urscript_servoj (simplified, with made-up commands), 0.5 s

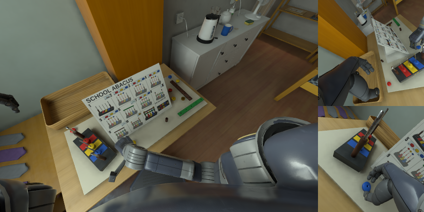R joints -83 2 15 101 -19 -70 30, 263 133 41, 0 0 -100, 78 63 0, 32, tips 15 23 124, 24 70 125, 7 69 126, -10 40 66, -21 39 59. L joints 92 84 -63 81 111 -96 -55, 383 462 345, 0 0 -100, -65 76 0, 46, tips 15 -16 124, 24 -77 125, 7 -77 125, -10 -40 66, -22 -39 60. Torso joints 622. Base. Head -11 57. Camera 100 -11 690, 53 -11 -84, -20 -98 0
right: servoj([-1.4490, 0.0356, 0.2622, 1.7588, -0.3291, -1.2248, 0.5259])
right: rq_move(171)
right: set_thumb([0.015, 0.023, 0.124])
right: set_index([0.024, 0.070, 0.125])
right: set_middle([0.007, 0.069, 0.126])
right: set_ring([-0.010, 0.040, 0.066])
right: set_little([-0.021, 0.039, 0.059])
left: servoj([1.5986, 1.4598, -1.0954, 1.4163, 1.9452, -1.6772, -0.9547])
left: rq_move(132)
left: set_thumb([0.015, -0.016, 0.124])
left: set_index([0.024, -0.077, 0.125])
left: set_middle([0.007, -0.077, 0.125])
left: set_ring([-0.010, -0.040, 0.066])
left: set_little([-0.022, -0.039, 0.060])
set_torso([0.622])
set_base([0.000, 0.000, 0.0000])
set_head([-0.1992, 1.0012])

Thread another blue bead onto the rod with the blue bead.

right: servoj([-1.4426, 0.0246, 0.2606, 1.7220, -0.3228, -1.1795, 0.5397])
right: rq_move(233)
right: set_thumb([0.016, 0.034, 0.123])
right: set_index([0.023, 0.063, 0.125])
right: set_middle([0.006, 0.061, 0.124])
right: set_ring([-0.010, 0.040, 0.064])
right: set_little([-0.021, 0.039, 0.058])
left: servoj([1.5979, 1.4600, -1.0955, 1.4149, 1.9452, -1.6774, -0.9553])
left: set_thumb([0.015, -0.015, 0.125])
left: set_middle([0.007, -0.078, 0.125])
left: set_little([-0.021, -0.039, 0.060])
set_base([0.000, 0.000, 0.0001])
set_head([-0.2020, 1.0013])
